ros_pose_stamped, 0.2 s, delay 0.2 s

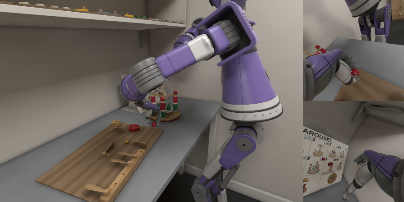R 489 -260 251, 27 -33 -91, 58 -70 42, 96, tips 15 -12 123, 21 106 124, 4 106 125, -13 107 122. L 332 193 78, 0 0 -100, 44 90 0, 20, tips 15 -29 124, 24 -63 125, 6 -65 125, -10 -41 57. Base. Camera -135 899 501, 53 -78 -33, -84 -54 -4
right_pose: {position: {x: 0.4887, y: -0.2604, z: 0.2514}, orientation: {x: 0.918, y: 0.332, z: 0.073, w: 0.204}}
right_gripper: {position: 0.0960}
right_thumb: {thumb_x: 0.0150, thumb_y: -0.0121, thumb_z: 0.1230}
right_index: {index_x: 0.0211, index_y: 0.1057, index_z: 0.1242}
right_middle: {middle_x: 0.0040, middle_y: 0.1063, middle_z: 0.1253}
right_ring: {ring_x: -0.0125, ring_y: 0.1067, ring_z: 0.1216}
left_pose: {position: {x: 0.3317, y: 0.1930, z: 0.0775}, orientation: {x: 0.224, y: 0.975, z: 0.002, w: 0.000}}
left_gripper: {position: 0.0204}
left_thumb: {thumb_x: 0.0154, thumb_y: -0.0288, thumb_z: 0.1244}
left_index: {index_x: 0.0241, index_y: -0.0634, index_z: 0.1253}
left_middle: {middle_x: 0.0063, middle_y: -0.0650, middle_z: 0.1254}
left_ring: {ring_x: -0.0098, ring_y: -0.0412, ring_z: 0.0574}
base: {forward: 0.0000, left: 0.0000, turn_left: 0.000}

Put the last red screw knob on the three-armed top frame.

right_pose: {position: {x: 0.4888, y: -0.2602, z: 0.2516}, orientation: {x: 0.918, y: 0.332, z: 0.073, w: 0.203}}
right_thumb: {thumb_x: 0.0149, thumb_y: -0.0120, thumb_z: 0.1231}
right_index: {index_x: 0.0211, index_y: 0.1056, index_z: 0.1242}
right_ring: {ring_x: -0.0126, ring_y: 0.1067, ring_z: 0.1216}
left_pose: {position: {x: 0.3314, y: 0.1927, z: 0.0846}, orientation: {x: 0.224, y: 0.975, z: 0.001, w: -0.001}}
left_gripper: {position: 0.0052}
left_thumb: {thumb_x: 0.0165, thumb_y: -0.0412, thumb_z: 0.1210}
left_index: {index_x: 0.0229, index_y: -0.0572, index_z: 0.1236}
left_middle: {middle_x: 0.0058, middle_y: -0.0588, middle_z: 0.1229}
left_ring: {ring_x: -0.0098, ring_y: -0.0421, ring_z: 0.0556}
base: {forward: 0.0003, left: -0.0004, turn_left: 0.000}
